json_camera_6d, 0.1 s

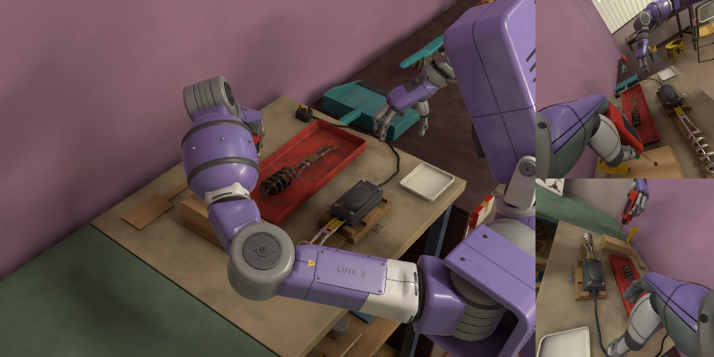R 301 -103 1604, -3 77 64, -98 9 -16, 78, tips 15 0 124, 23 94 126, 6 94 125, -10 40 66. L -41 -41 1351, -1 75 67, -41 60 -68, 35, tips 14 -23 124, 23 -73 126, 3 -74 125, -13 -65 121. Base. Camera 1926, 2 -77 -64
{"right": {"position": [0.301, -0.103, 1.604], "rotation": [0.178, 0.632, -0.755, -0.984, 0.091, -0.156], "gripper": 0.078, "thumb": [0.015, 0.000, 0.124], "index": [0.023, 0.094, 0.126], "middle": [0.006, 0.094, 0.125], "ring": [-0.010, 0.040, 0.066]}, "left": {"position": [-0.041, -0.041, 1.351], "rotation": [0.912, 0.280, -0.299, -0.409, 0.604, -0.683], "gripper": 0.035, "thumb": [0.014, -0.023, 0.124], "index": [0.023, -0.073, 0.126], "middle": [0.003, -0.074, 0.125], "ring": [-0.013, -0.065, 0.121]}, "base": [0.000, 0.000, 0.000]}

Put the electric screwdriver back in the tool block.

{"right": {"position": [0.301, -0.103, 1.604], "rotation": [0.178, 0.632, -0.755, -0.984, 0.091, -0.156], "gripper": 0.078, "thumb": [0.015, 0.000, 0.124], "index": [0.023, 0.094, 0.125], "middle": [0.006, 0.094, 0.125], "ring": [-0.010, 0.040, 0.066]}, "left": {"position": [-0.046, -0.036, 1.350], "rotation": [0.900, 0.301, -0.317, -0.437, 0.596, -0.674], "gripper": 0.020, "thumb": [0.022, -0.078, 0.092], "index": [0.020, -0.038, 0.112], "middle": [0.005, -0.053, 0.116], "ring": [-0.012, -0.061, 0.120]}, "base": [0.000, 0.000, 0.000]}
